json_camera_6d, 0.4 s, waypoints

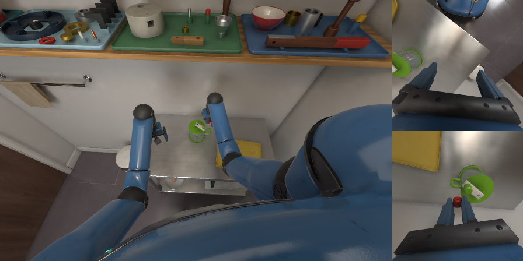R 79 -61 941, -5 38 92, -96 23 -14, 21. L -206 55 790, 0 55 84, -94 29 -19, 94. Base. Camera 958, 0 -55 -84
{"right": {"position": [0.079, -0.061, 0.941], "rotation": [0.264, 0.897, -0.354, -0.963, 0.227, -0.143], "gripper": 0.021}, "left": {"position": [-0.206, 0.055, 0.790], "rotation": [0.352, 0.782, -0.514, -0.936, 0.294, -0.194], "gripper": 0.094}, "base": [0.000, 0.000, 0.000]}

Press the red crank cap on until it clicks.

{"right": {"position": [0.011, -0.071, 0.955], "rotation": [0.355, 0.872, -0.338, -0.932, 0.302, -0.198], "gripper": 0.000}, "left": {"position": [-0.206, 0.055, 0.790], "rotation": [0.352, 0.782, -0.514, -0.936, 0.294, -0.193], "gripper": 0.094}, "base": [0.000, 0.000, 0.000]}
